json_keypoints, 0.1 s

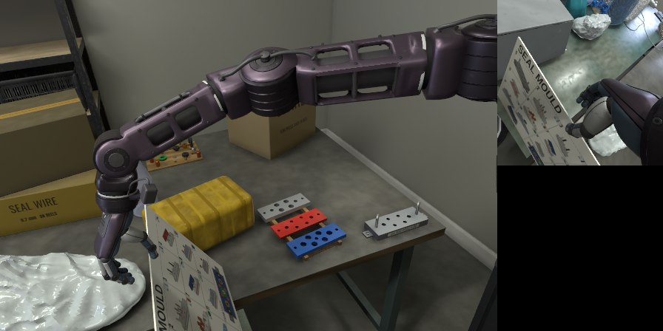R 612 -258 295, -39 -3 -92, 86 34 -38, 41, tips 13 13 104, 18 66 105, 4 66 105, -10 66 102, -23 68 92. Base. Camera 534 213 741, -22 -83 -52, -95 30 -7
{"arm": {"points": [659.5, -254.7, 405.6, 586.1, -268.1, 306.8, 638.1, -247.4, 283.9], "thumb": [12.8, 12.9, 104.0], "index": [17.6, 65.9, 105.0], "middle": [3.7, 66.2, 105.0], "ring": [-10.4, 66.4, 102.0], "little": [-23.4, 68.0, 91.6]}, "base": [0.0, 0.0, 0.000]}

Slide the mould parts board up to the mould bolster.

{"arm": {"points": [659.8, -254.8, 422.6, 585.7, -268.5, 324.2, 638.7, -247.4, 300.8], "thumb": [13.1, 12.7, 104.0], "index": [17.6, 66.9, 105.0], "middle": [3.7, 66.4, 105.0], "ring": [-10.4, 66.3, 102.0], "little": [-23.3, 67.9, 91.6]}}
